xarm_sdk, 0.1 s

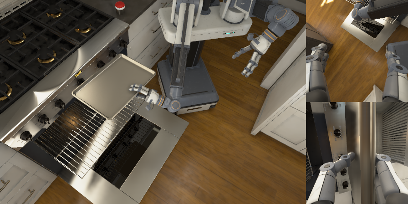R 489 -580 889, -46 -85 25, 15 21 97, 0, tips 0 -11 145, 12 5 145, -12 3 146. L 571 -74 1075, 16 -55 -82, -94 16 -29, 126, tips 0 75 145, 12 -74 147, -12 -74 147. Camera 1125 -637 1805, -50 14 -85, 21 98 4
right.set_servo_cartesian([488.5, -579.8, 889.5, 75.5, 1.7, -28.9])
right.set_gripper_position(0)
right.move_thumb(0.0, -11.2, 144.5)
right.move_index(11.5, 5.1, 145.3)
right.move_middle(-11.5, 2.8, 145.9)
left.set_servo_cartesian([571.3, -74.4, 1074.9, -160.4, -29.8, -109.6])
left.set_gripper_position(850)
left.move_thumb(0.0, 75.2, 145.4)
left.move_index(11.5, -74.1, 146.5)
left.move_middle(-11.5, -74.1, 146.5)

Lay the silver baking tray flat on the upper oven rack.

right.set_servo_cartesian([488.3, -579.6, 865.9, 74.6, 1.7, -28.9])
right.move_thumb(0.0, 13.4, 131.3)
right.move_index(11.5, -13.8, 134.4)
right.move_middle(-11.5, -15.1, 136.5)
left.set_servo_cartesian([571.1, -73.4, 1050.5, -160.2, -29.8, -109.7])
